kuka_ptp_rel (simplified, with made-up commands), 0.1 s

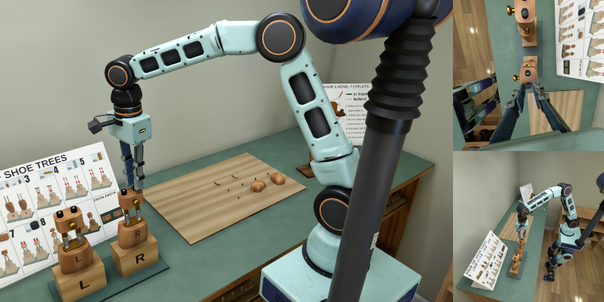R joints -13 26 27 88 -12 69 -61, 464 278 296, -1 1 -100, 98 21 0, 21. Torso joints 438. Base. Camera -309 594 811, 69 -55 -47, -61 -79 3

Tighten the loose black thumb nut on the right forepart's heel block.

PTP_REL {A1 1.57, A2 0.64, A3 2.20, A4 0.07, A5 -1.19, A6 0.06, A7 -10.49}
